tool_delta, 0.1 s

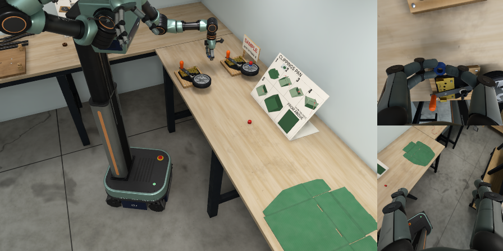R -155 462 855, 46 73 -50, -57 -19 -80, 126, tips 0 -75 146, 12 74 147, -12 74 147. L 138 1069 1678, 0 100 5, 18 5 -98, 12, tips 0 17 129, 12 -12 131, -12 -13 131. Base. Camera 2032, 0 71 70, 100 0 0

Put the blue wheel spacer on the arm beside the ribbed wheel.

R500500501500500500500 L476546490500500508488t500494497i500504497m500506497 B500500500
